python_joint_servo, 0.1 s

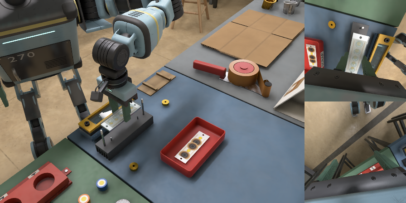R joints 140 47 -85 127 -71 96 -98, 394 -178 157, 0 0 -100, 0 100 0, 110. L joints 139 37 -100 96 -78 88 -7, 543 183 106, -1 0 -100, -91 -42 1, 39. Torso joints 297. Base. Camera 1181 37 715, -70 27 -66, 40 91 -5
right.servo_j([2.442, 0.817, -1.487, 2.215, -1.247, 1.682, -1.717])
right.gripper.move(0.110)
left.servo_j([2.427, 0.644, -1.745, 1.680, -1.357, 1.540, -0.127])
left.gripper.move(0.039)
torso.move(0.297)
base.move(0.000, 0.000, 0.000)

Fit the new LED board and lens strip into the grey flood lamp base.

right.servo_j([2.441, 0.819, -1.487, 2.216, -1.247, 1.681, -1.718])
left.servo_j([2.374, 0.652, -1.763, 1.697, -1.409, 1.490, -0.118])
left.gripper.move(0.035)
